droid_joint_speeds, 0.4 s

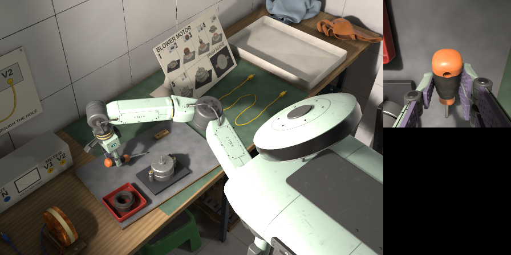R joints 21 105 -85 83 -80 104 -26, 754 181 937, 2 -15 -99, 100 0 2, 32. Torso joints 613. Base. Camera -247 676 2148, 54 -47 -70, -65 -76 0

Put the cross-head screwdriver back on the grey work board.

[0.16, -0.22, 0.03, 0.18, -0.05, -0.31, 0.02, 0.77, 0.000, 0.000, 0.000, 0.000]
